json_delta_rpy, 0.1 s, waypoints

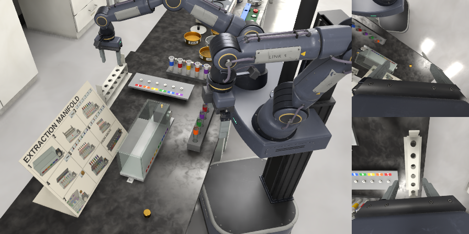R 633 -397 177, -1 0 -100, 91 -40 -1, 64. L 341 290 433, 0 0 -100, 0 100 0, 110. Base. Camera 577 923 1115, -13 -69 -71, -98 18 0

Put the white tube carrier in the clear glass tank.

{"right": {"position": {"x": 9.3, "y": -4.9, "z": -18.4}, "rotation": {"roll": 0.0, "pitch": -0.4, "yaw": -3.7}}, "left": {"position": {"x": -0.3, "y": 0.1, "z": 0.0}}, "base": {"forward": 0.4, "left": 0.0, "turn_left": 0.0}}
